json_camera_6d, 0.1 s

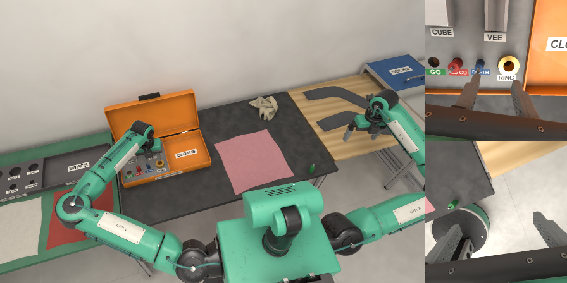R 613 -16 1153, 0 61 79, 100 -6 4, 110. L -272 80 1255, 2 58 81, 99 -14 7, 47. Base. Camera 1142, 0 -61 -79
{"right": {"position": [0.613, -0.016, 1.153], "rotation": [-0.074, -0.787, 0.612, 0.997, -0.061, 0.042], "gripper": 0.110}, "left": {"position": [-0.272, 0.080, 1.255], "rotation": [-0.154, -0.800, 0.579, 0.988, -0.138, 0.072], "gripper": 0.047}, "base": [0.000, 0.000, 0.000]}

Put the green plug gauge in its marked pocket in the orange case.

{"right": {"position": [0.613, -0.016, 1.154], "rotation": [-0.074, -0.787, 0.613, 0.997, -0.061, 0.042], "gripper": 0.110}, "left": {"position": [-0.213, 0.075, 1.250], "rotation": [-0.042, -0.825, 0.563, 0.998, -0.056, -0.008], "gripper": 0.047}, "base": [0.000, 0.000, 0.000]}
